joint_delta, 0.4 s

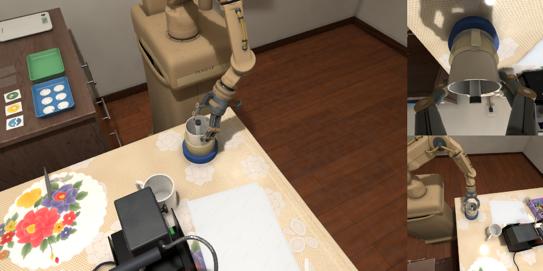R joints -5 55 99 -65 51 37, 379 -95 107, -2 -54 -84, 100 -4 0, 74, tips 0 -46 122, 10 43 123, -10 43 123. Torso joints 475. Camera 883 -314 738, -58 26 -77, 44 90 -2

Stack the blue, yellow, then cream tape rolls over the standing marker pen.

R501502500500496503508t500496500i500505500m500504500
